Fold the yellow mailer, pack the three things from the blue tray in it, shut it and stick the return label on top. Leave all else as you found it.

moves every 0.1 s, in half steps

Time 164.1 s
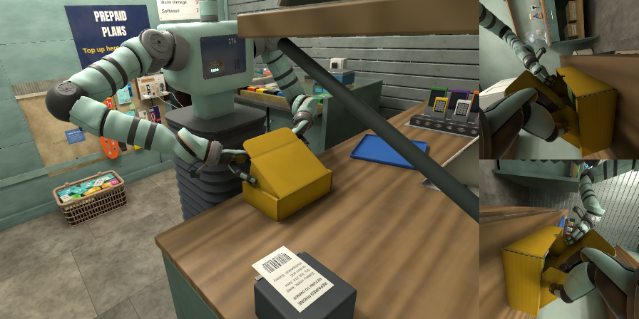C526 R505590413564560451569484570003t510528603i517543604m504545604e397533414 L542590443531560427585516550003t511471603i517456604m504453602e559579556

R500486503506498508500t502495501i500511501m500508501 L502486504509502505500m500498500
R499484502506498508500t502497501 L500486503509502505500t500502500
R496484502506498508500m500504501 L499484504509502505500t500502501i500495501m500498502
R484474513505500507500t501500501 L492474519t501502501i500494501m499496502e503498503
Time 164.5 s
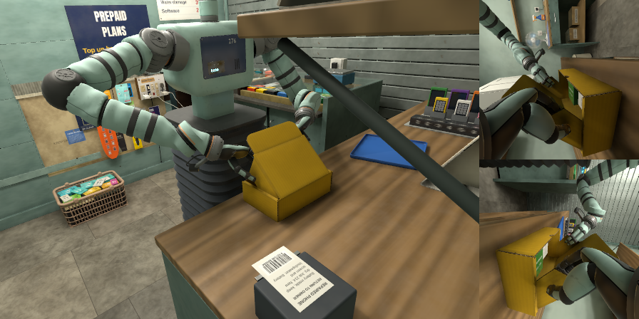C526 R505588413560566455569485570016t512524603i517553605m504553605e400524410 L543587443528566431585516550010t511474603i517452604m504451603e563577553

R471464525503500503500 L483464536503500503500m499496502e496502517
R463458532502498501500 L479458545e501500521
R462458531504500501500t501497500i500504500m500504500 L486456545503500503500i500498500m500498501e510494519
R473470517515504494500t501495500i500506500m500506500 L524458530516498508500e544472497
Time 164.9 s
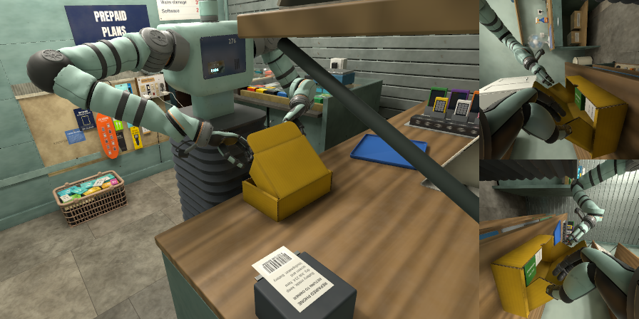C526 R497579419559568457570484570018t512524604i517554605m504554605e394514412 L539579452527568432585516550016t512475604i517447605m504447605e563577558

R484482497526508491500 L564460511528496513500
R486490486532508490500 L575466492533496517500
R487490484533510488500 L566474480533496517500t500504500i500496500m500496500
R484490484531512487500 L546486463534494515500t500509500i500491500m500490500
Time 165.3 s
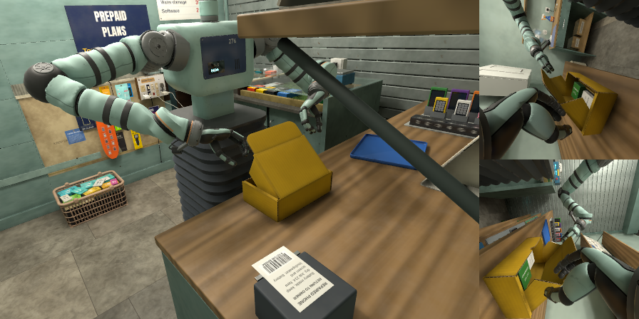C526 R494577417562572469572464559027t513519604i517559605m503560605e384524420 L553573451520585451582513556018t512476604i517445605m504446605e579563550

R482488487530510486500 L528500448534494515500t500514500i500486500m500485500
R483488489531510487500 L517508439533496514500t500517500i500483500m500484500e509464411
R486488488531512487500 L514512436533496514500t500519500i500482500m500482500
R489488488531512487500 L515514435533494517500i500487500m500487500
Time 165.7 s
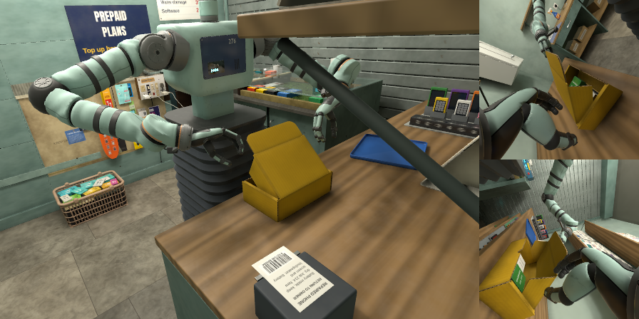C526 R490574415567572482572445542028t513519604i517560605m503560605e378532428 L558575439511597476578507562053t512493604i517427605m504428605e582554531

R492488491531510487500 L514514433531494516500i500492500
R495488493531510487500 L500520428527494512500
R497488495531510487500 L479526422522496511500
R500486497531510487500 L453528425512498505500
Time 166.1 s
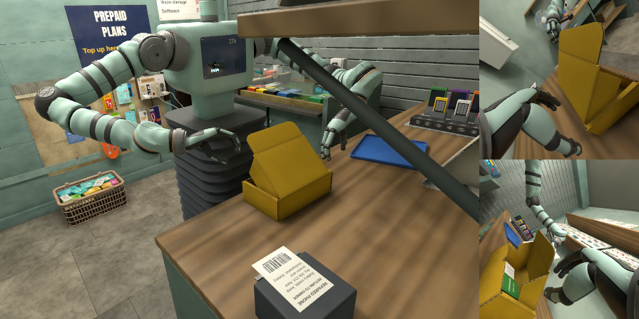C526 R489572413572569495568430521028t513519604i517560605m503560605e376539433 L557580423500600499576501565069t512501604i518419605m504420605e575545508

R503486500531512487500 L435530431
R507484501530510489500 L429532433
R509484502530510489500 L430538437
R510484501533510488500 L443558455
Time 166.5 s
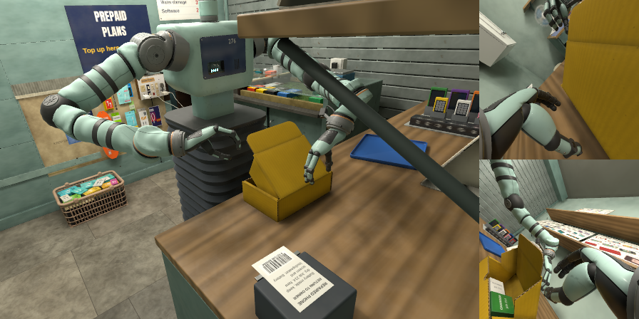C526 R491569413578562505562422497028t513519604i517560605m503560605e377544436 L542588407499600501575500566069t512502604i517419605m504420605e559541492

R512484502533510488500 L459572474498500499500
R513484503530510489500 L479548491
R510484503530510489500 L494516501
R512484505531510487500
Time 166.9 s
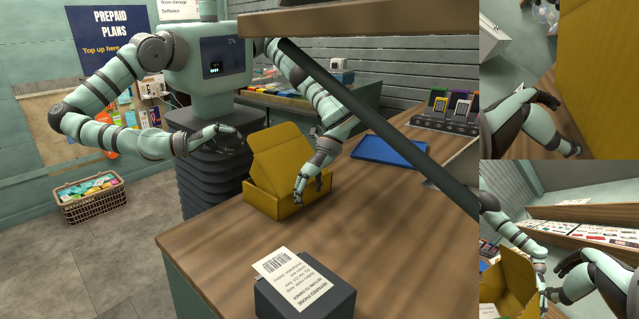C526 R493566412584553513554421472028t513519604i517560605m503560605e378549439 L537599403499600501575500566069t512502604i518419605m504420605e548539487

R512484505531510487500
R510484503530510489500
R509486502529510490500
R506490502519506493500
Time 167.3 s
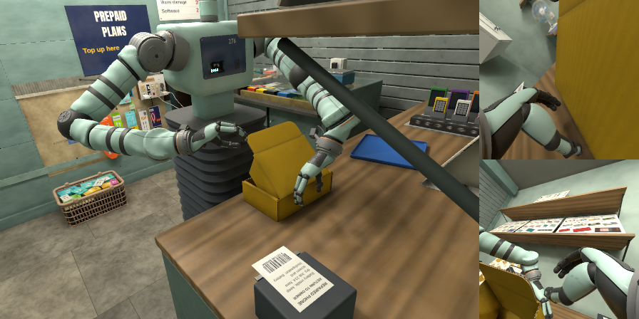C526 R495563413589543518546425452028t513519604i517560605m503560605e380556443 L537599403500600500575500566069t512502604i518419605m504420605e548540487

hold
L499496504
hold
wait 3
R502496504 L501496506
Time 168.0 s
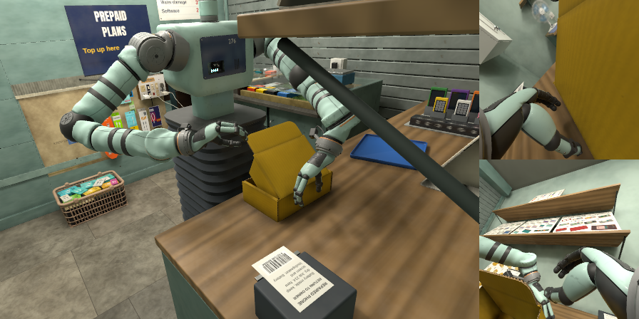C526 R496562413590539518543427447028t513519604i517560605m503560605e380557443 L537599403500600500575500566069t512502604i518419605m504420605e548540487

hold
hold
L499496504
hold
R500504513 L498496506
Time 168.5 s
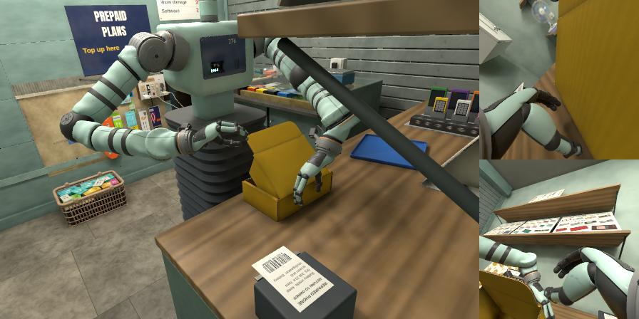C526 R496562413590539518543427447028t513519604i517560605m503560605e380557443 L537599403500600500575500566069t512502604i518419605m504420605e549540487

R500514531500502500500 L494496511
R510516542 L492496516
R525508542 L490496518
R535502537 L493498512499502502500
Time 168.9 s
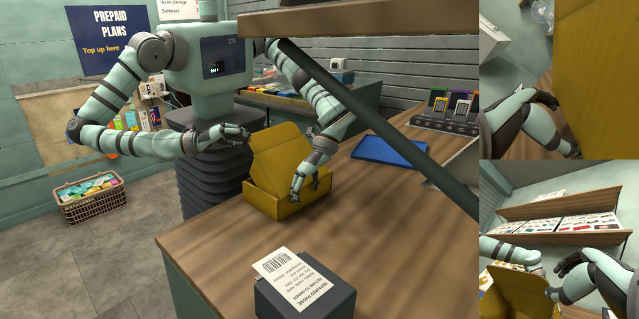C526 R498565419590539517542427447028t513519604i517560605m503560605e381562448 L535599405500600500575500566069t512502604i518419605m504420605e552544491

R539498535
R540498533 L497496503500500500500
R538496532
R529496527 Li501500500
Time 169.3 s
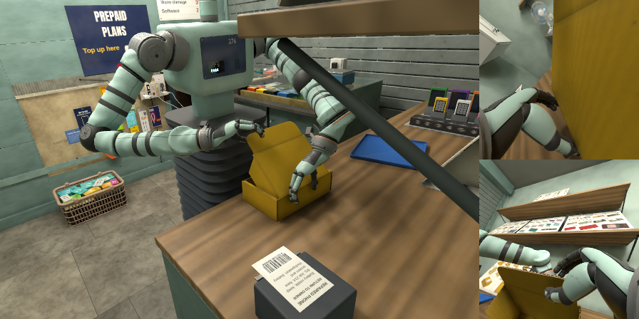C526 R508566427590539517542427447028t513519604i517560605m503560605e388568449 L535599406500600500576500565069t512502604i517419605m504420605e552545491

R513496516
hold
hold
Rt500504500i500496500m500496500
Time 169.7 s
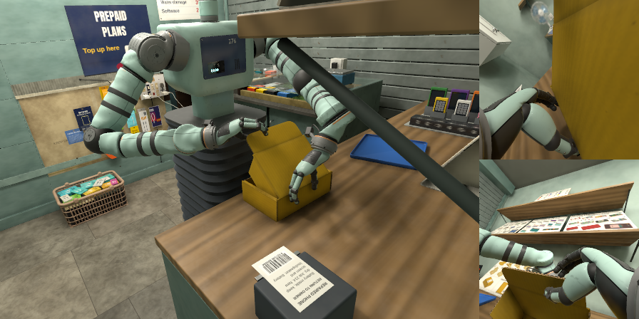C526 R509565429590539518542427447028t513519604i517560605m503560605e389569450 L535599406500600500576500565069t512502604i518419605m504420605e552545491

hold
Rt500504500m500496500
Rt500503500i500496500m500496500
Rt500503500i500496500m500496500
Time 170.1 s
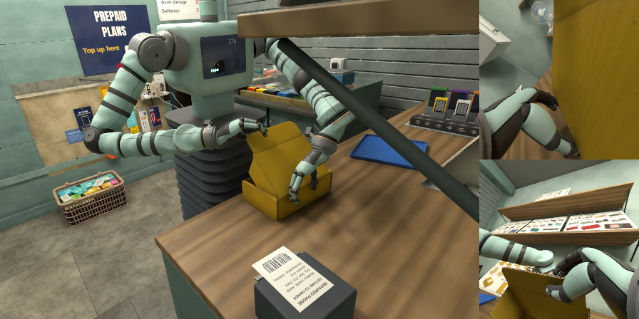C526 R509565429590539518542427447018t513524604i517555605m504555605e389569450 L535599406500600500576500565069t512502604i518419605m504420605e552545491

Rt500503500m500496500
Rt500503500i500496500m500496500
Rt500503500i500496500m500496500
Rt499503500i500496500m500495500
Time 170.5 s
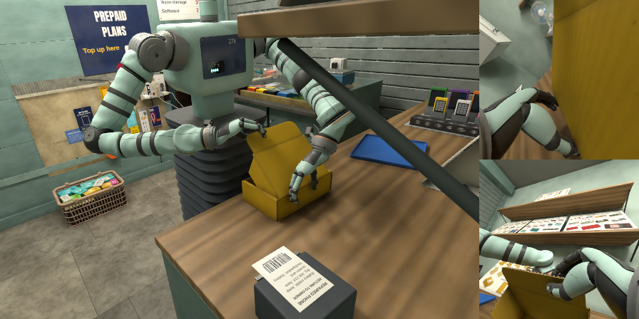C526 R509566428590539518542427447010t513527604i517550605m504550605e389569450 L535599406500600500576500565069t512502604i518419605m504420605e552545491

Rt499503500i500496500m500495500
Rt500504500i500496500m500495500
Rt500504500i500496500m500495500
Rt500504500i500495500m500496500
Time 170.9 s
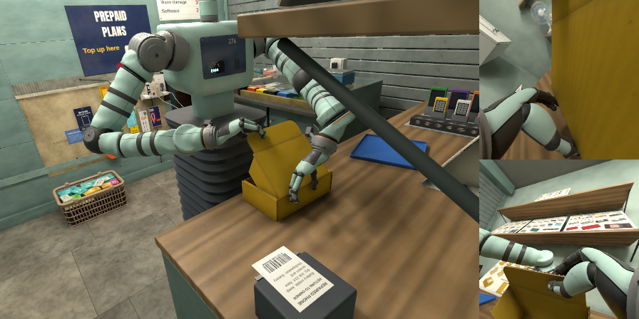C526 R509566428590539518542427447003t513530604i517546605m504545605e389569450 L535599406500600500576500565069t512502604i518419605m504420605e552545491

Rt500504500i500495500m500497500
Rt500505499i500497499m500498499
Rt502516493i499491495m500495497
Rt503527486i499484490m501491494
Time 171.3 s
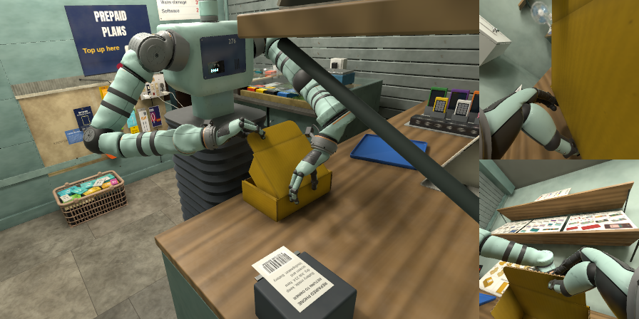C526 R509565429590539518542427447000t513532605i517543605m503543605e389569450 L535599406500600500576500565069t512502604i518419605m504420605e552545491

Rt504528485i499483490m501490494 Li500501501
R500496503i499482491m501489494
hold
hold
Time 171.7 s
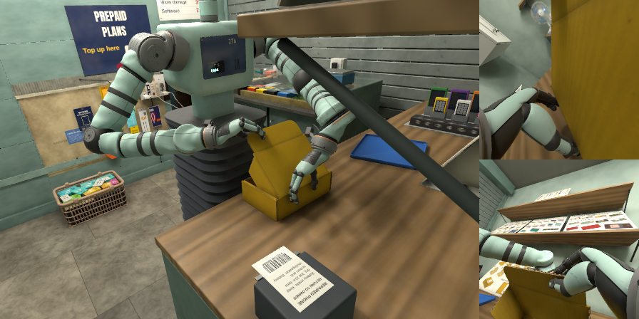C526 R509565428590539518542427447000t513534604i517543605m502543605e389569450 L535599406500600500576500565069t512502604i518420606m504420605e552545491

hold
Li500500499
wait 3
Li500499500
hold
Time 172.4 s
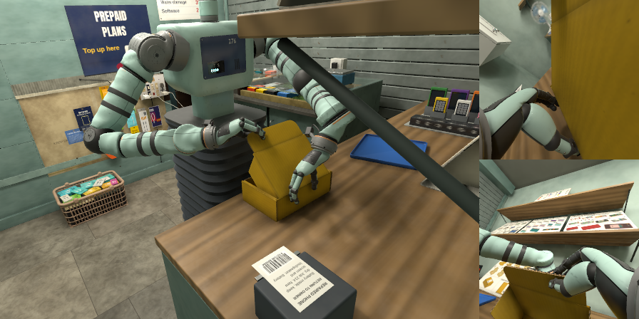C526 R509565429590539518542427447000t513533604i518543605m501543605e389569450 L535599406500600500576500565069t512502604i518420605m504420605e552545491

R499500504491504498500
R496504507480510493500t503526487i498484491
R497506510473512488500
R497506510470512486500t502525487
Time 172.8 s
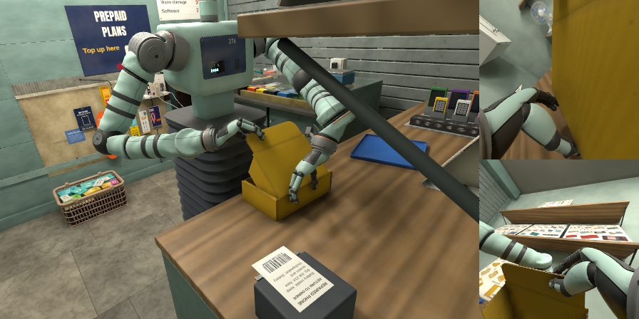C526 R509566429593536507535418455000t513533604i519543605m501542605e391574458 L535599406500600500576500565069t512502604i518419605m504420605e552545491

R498508509469512487500t502524488i498484492
R499508507469514487500t501524488
R499508507470514486500m503491495e535530568
R502510504472514484500
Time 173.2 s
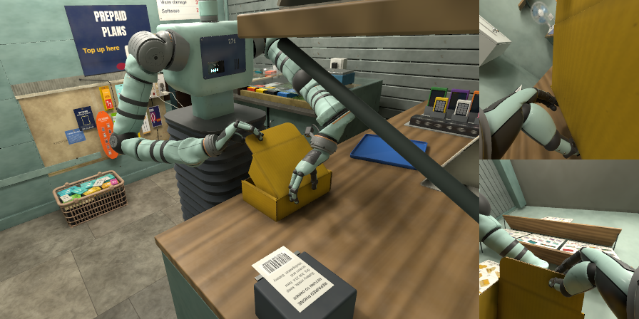C526 R508568430597523489520405475000t514535603i516545605m503542605e397581472 L535599406500600500576500565069t512502604i517419605m504420605e552545491

R503510503473516485500
R504510501473516485500t499521489i500481490
R504512501473514483500 L500498503
R504516501474514481500 Lt501501500i501500500
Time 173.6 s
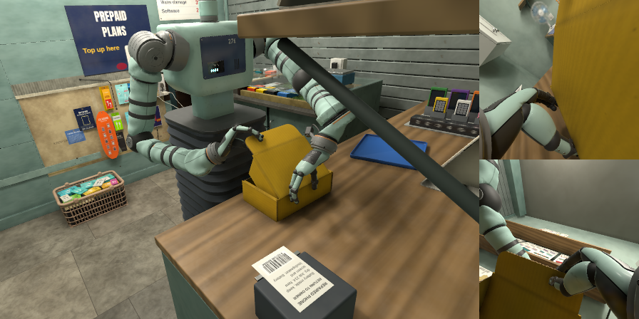C526 R508570430597506475505400494000t515537602i517546606m504543606e406585483 L535599406500600500576500565069t511501604i517419605m504420605e552544491

R507524498476514482500t497519491i499479490e539510509
R511530493479512485500e531508487 Lt502501500
R512534489480510486500t500519490i499480491m500491494e529508472 Lt504501501i503501501
R516538484482506487500e529508456 Li503501501
